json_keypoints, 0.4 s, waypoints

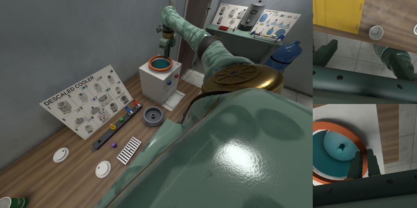R 445 -640 298, 0 -6 -100, -1 -100 6, 12. L 302 415 347, 1 0 -100, 0 -100 0, 110. Base. Camera 90 -59 670, 36 -47 -80, -79 -61 0
{"right": {"points": [444.1, -633.5, 417.8, 444.9, -624.3, 297.1, 444.5, -656.1, 298.9]}, "left": {"points": [300.7, 414.7, 467.3, 301.6, 349.5, 347.4, 301.7, 479.5, 347.2]}, "base": [0.0, 0.0, 0.000]}

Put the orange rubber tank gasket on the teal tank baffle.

{"right": {"points": [445.1, -635.1, 407.8, 446.0, -631.8, 287.4, 445.8, -651.8, 288.6]}, "left": {"points": [301.5, 415.2, 467.5, 301.5, 350.2, 347.4, 301.4, 480.2, 347.5]}, "base": [-0.1, 0.0, 0.000]}
